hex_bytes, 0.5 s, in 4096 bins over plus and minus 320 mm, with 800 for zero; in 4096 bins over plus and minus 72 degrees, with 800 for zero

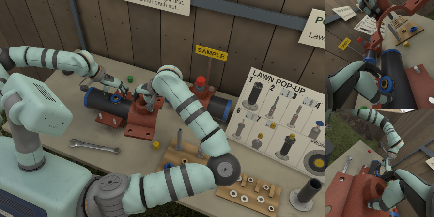R -66 785 660, 0 100 0, -71 0 70, 49, tips 13 10 105, 23 72 106, 6 72 106. L -194 892 797, 0 100 0, -99 0 -11, 52, tips 13 -7 105, 20 -72 106, 5 -71 105. Base. Camera 1018, 0 77 63, 100 1 0

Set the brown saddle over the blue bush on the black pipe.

7E69FF8057F97F789793F8008008008008008008008008007868CC6E5800800800586800800800800800800800800800800800800
